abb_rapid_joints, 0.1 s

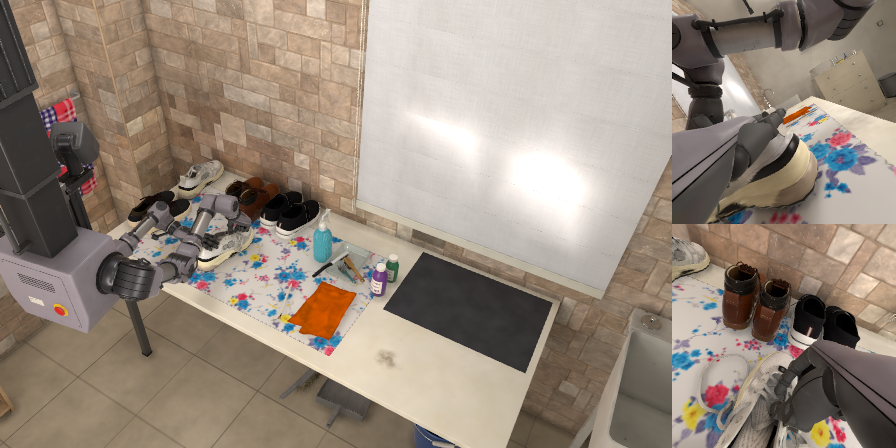R joints 46 -11 61 -9 -81 29, 687 -155 838, -14 27 -95, 92 -31 -22, 2, tips 17 34 125, 21 58 125, 5 44 75, -11 40 66, -27 38 60. L joints 38 -13 60 56 -92 -74, 550 -60 787, -14 -48 -86, -3 87 -48, 30, tips 57 -104 74, 30 -144 96, 5 -153 102, -20 -145 97, -45 -127 79. Torso joints 370. Base. Camera -801 -1124 2333, 73 25 -64, 35 -94 2
T_ROB_R: MoveAbsJ [45.9,-10.8,61.2,-8.9,-81.2,29.2], vmax, fine, tool0;
T_ROB_R: g_MoveTo 1.6;
T_ROB_R: Set_thumb [16.6,34.5,124.7];
T_ROB_R: Set_index [21.4,58.4,125.3];
T_ROB_R: Set_middle [5.0,43.8,74.6];
T_ROB_R: Set_ring [-11.3,39.7,66.4];
T_ROB_R: Set_little [-27.1,37.7,59.8];
T_ROB_L: MoveAbsJ [37.7,-13.4,59.6,56.0,-92.4,-73.7], vmax, fine, tool0;
T_ROB_L: g_MoveTo 29.9;
T_ROB_L: Set_thumb [56.7,-103.7,73.8];
T_ROB_L: Set_index [30.4,-143.7,96.4];
T_ROB_L: Set_middle [5.0,-153.4,102.2];
T_ROB_L: Set_ring [-20.1,-144.6,97.1];
T_ROB_L: Set_little [-45.4,-127.0,78.6];
Set_torso [370.0];
Set_base [0.0,0.0,0.0];

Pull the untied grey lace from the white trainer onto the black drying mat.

T_ROB_R: MoveAbsJ [45.3,-10.9,61.7,-9.0,-81.1,29.1], vmax, fine, tool0;
T_ROB_R: g_MoveTo 1.9;
T_ROB_R: Set_thumb [15.1,34.1,124.8];
T_ROB_R: Set_index [21.3,58.9,126.1];
T_ROB_R: Set_middle [5.0,43.8,74.7];
T_ROB_R: Set_ring [-11.3,39.4,65.8];
T_ROB_R: Set_little [-27.1,37.7,60.2];
T_ROB_L: MoveAbsJ [37.2,-13.9,59.2,52.5,-92.4,-72.2], vmax, fine, tool0;
T_ROB_L: g_MoveTo 15.3;
T_ROB_L: Set_thumb [52.1,-105.2,74.0];
T_ROB_L: Set_index [25.1,-135.6,105.2];
T_ROB_L: Set_middle [5.0,-153.2,102.6];
T_ROB_L: Set_ring [-14.1,-129.7,111.0];
T_ROB_L: Set_little [-42.4,-127.9,74.7];
Set_torso [369.0];
Set_base [0.0,-0.2,0.0];
